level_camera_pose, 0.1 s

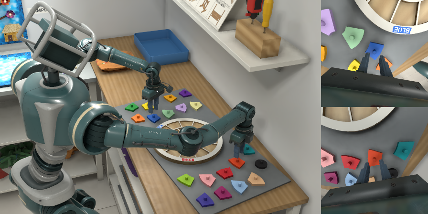R 337 1111 1353, -1 100 1, 61 0 79, 28. L -21 1111 1673, 0 100 0, -64 0 -77, 28. Base. Camera 1179, 1 55 84, 100 -1 0
R584778588499600501561500579028 L495778668500600500436500423028 B500500500

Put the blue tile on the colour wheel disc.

R584779588500600501562499579028 L495779668501600500437500422028
